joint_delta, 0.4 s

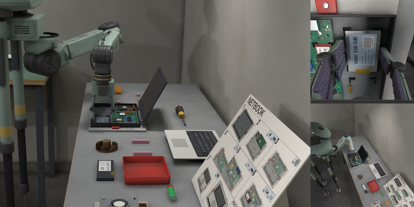R joints -46 103 82 146 -104 -84 -10, 467 -131 29, 0 0 -100, -100 0 0, 58. Torso joints 600. Base. Camera 486 -1881 592, 10 96 -28, 99 -9 4

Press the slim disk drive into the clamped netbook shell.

R517517441455438467517501 B500500500
